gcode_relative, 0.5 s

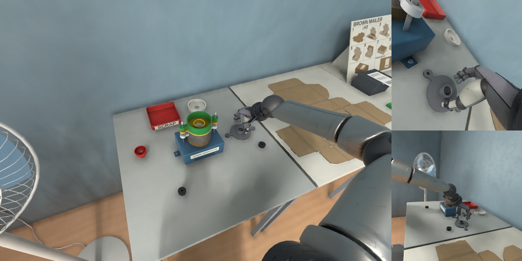R 532 -403 39, 1 0 -100, 100 -1 1, 54, tips 12 6 105, 20 75 105, 5 71 105, -8 34 58. Base. Head -22 48. Camera 124 -33 581, 62 -25 -74, -38 -92 0

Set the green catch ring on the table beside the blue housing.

G91 G1 X0.0 Y0.0 Z0.0 A0.0 B0.0 C0.0 S80.6
M100 (thumb) 1.0 -24.0 -14.3
M100 (index) -1.6 22.1 -11.2
M100 (middle) -1.5 28.1 -12.9
M100 (ring) -2.3 70.7 20.6
